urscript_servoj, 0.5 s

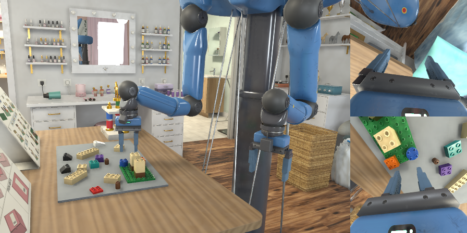R joints 13 -6 118 0 -112 120, 377 -285 71, 0 1 -100, 73 -68 0, 43. L joints 1 -29 137 0 -107 -1, 250 219 78, 0 0 -100, 0 100 0, 94. Torso joints 713. Base. Camera 1091 535 424, -75 -62 -20, -64 77 3
servoj([0.2325, -0.1113, 2.0570, 0.0069, -1.9477, 2.0886]) # right
rq_move(137) # right
servoj([0.0218, -0.5077, 2.3825, 0.0004, -1.8748, -0.0220]) # left
rq_move(0) # left
set_torso([0.713])
set_base([0.000, 0.000, 0.0000])

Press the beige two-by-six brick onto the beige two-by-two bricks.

servoj([0.5577, 0.0602, 1.8506, 0.0016, -1.9139, 2.1792]) # right
servoj([0.0196, -0.5082, 2.3826, -0.0004, -1.8745, -0.0201]) # left
set_base([0.000, 0.000, 0.0003])
